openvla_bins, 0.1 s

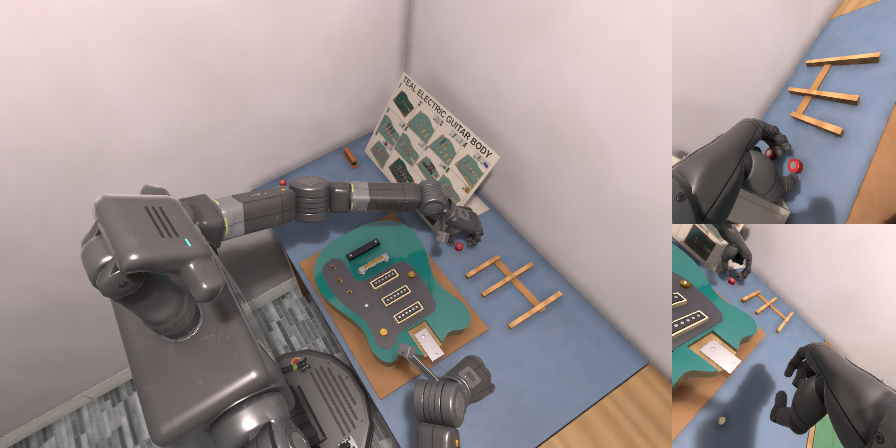R 263 335 871, 8 54 84, 81 -53 26, 12, tips 18 28 106, 17 66 107, 7 44 74, -10 40 66, -21 39 60. L 357 49 1161, 9 55 83, -100 5 7, 34, tips 15 -23 124, 24 -71 126, 6 -72 126, -10 -40 66, -22 -39 59. Base. Camera 1890, -9 -54 -84

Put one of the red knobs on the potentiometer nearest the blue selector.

128 128 128 128 128 128 32 128 128 128 128 128 128 128 128 128 128 128 128 128 128 128 128 131 132 128 128 128 90 128 128 128 128 128 128 128 128 128 128 128 128 128 128 128 128 128 128
